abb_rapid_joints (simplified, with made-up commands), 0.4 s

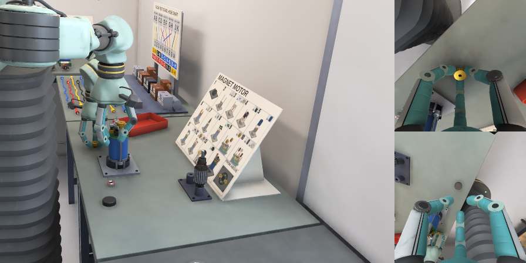R joints 100 59 -103 130 -120 100 38, 378 -268 1000, 0 0 -100, -100 -2 0, 30, tips 0 -23 147, 20 11 147, -19 11 146. L joints 60 35 -94 129 -157 108 152, 319 124 822, 0 0 -100, -2 100 0, 20, tips 0 18 146, 16 -9 146, -16 -9 146. Torso joints 416. Base. Camera 391 -1198 1378, 19 91 -36, 98 -18 8
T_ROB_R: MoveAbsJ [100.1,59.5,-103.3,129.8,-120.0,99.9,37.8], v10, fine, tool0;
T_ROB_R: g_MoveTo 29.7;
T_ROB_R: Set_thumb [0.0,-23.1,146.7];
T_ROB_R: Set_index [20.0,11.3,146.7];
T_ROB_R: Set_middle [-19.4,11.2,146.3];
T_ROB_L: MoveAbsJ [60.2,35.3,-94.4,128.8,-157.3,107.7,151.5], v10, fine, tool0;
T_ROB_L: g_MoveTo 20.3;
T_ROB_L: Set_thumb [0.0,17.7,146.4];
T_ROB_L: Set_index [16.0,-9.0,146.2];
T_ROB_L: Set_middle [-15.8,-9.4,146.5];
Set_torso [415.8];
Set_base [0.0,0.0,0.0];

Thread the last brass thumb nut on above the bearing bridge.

T_ROB_R: g_MoveTo 29.8;
T_ROB_R: Set_thumb [0.0,-22.4,146.2];
T_ROB_R: Set_index [20.4,11.4,146.8];
T_ROB_R: Set_middle [-18.8,10.9,146.1];
T_ROB_L: MoveAbsJ [61.6,35.4,-94.1,130.1,-156.3,108.7,151.9], v30, fine, tool0;
T_ROB_L: g_MoveTo 5.3;
T_ROB_L: Set_thumb [0.0,11.7,143.1];
T_ROB_L: Set_index [8.5,-5.4,142.2];
T_ROB_L: Set_middle [-7.7,-4.8,142.2];
Set_base [0.0,0.1,0.0];
